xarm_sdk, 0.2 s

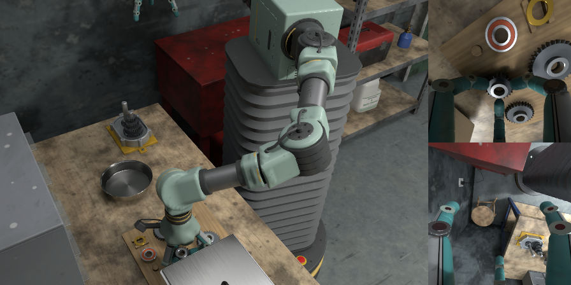R 387 -349 1187, 0 0 -100, 0 100 0, 142, tips 0 -82 147, 71 41 147, -71 41 147. L 476 495 920, 0 0 -100, 29 -96 0, 38, tips 0 27 133, 23 -13 133, -23 -14 132. Base. Camera 565 1104 1812, -20 -73 -65, -97 26 1
right.set_servo_cartesian([387.4, -349.3, 1187.3, 179.9, 0.0, 179.9])
right.set_gripper_position(850)
right.move_thumb(0.0, -81.8, 146.7)
right.move_index(70.7, 40.8, 146.7)
right.move_middle(-70.7, 40.8, 146.7)
left.set_servo_cartesian([475.7, 495.0, 919.7, -179.9, 0.1, 17.0])
left.set_gripper_position(226)
left.move_thumb(0.0, 27.1, 132.9)
left.move_index(23.4, -13.4, 132.6)
left.move_middle(-22.7, -13.8, 132.2)
base.move(0.0, 0.0, 0.0)

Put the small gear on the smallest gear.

right.set_servo_cartesian([387.6, -349.3, 1187.2, 179.9, -0.1, 179.9])
left.set_servo_cartesian([474.6, 494.9, 918.2, -179.9, 0.1, 16.9])
left.set_gripper_position(167)
left.move_thumb(0.0, 21.1, 132.9)
left.move_index(19.5, -11.5, 132.6)
left.move_middle(-18.7, -10.8, 133.2)
base.move(0.0, -0.1, 0.0)
